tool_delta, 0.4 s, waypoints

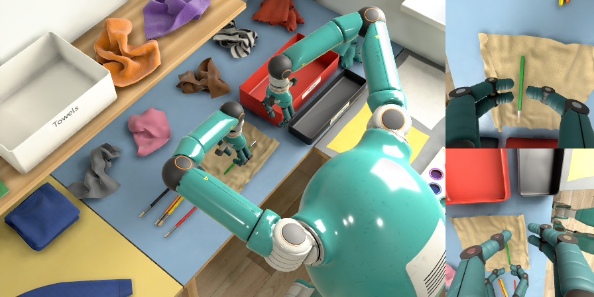R 121 1478 1144, 1 100 -1, 76 -2 -65, 27, tips 0 -22 146, 12 21 147, -12 21 147. L -25 1559 1047, 0 100 1, -78 -1 63, 17, tips 0 18 129, 12 -16 130, -12 -17 130. Base. Camera 1614, -3 82 57, 100 4 0

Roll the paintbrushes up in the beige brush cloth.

R500500500500500500501t500500500i500500500m500500500 L656502499500501504499t500499500i500501500m500501500
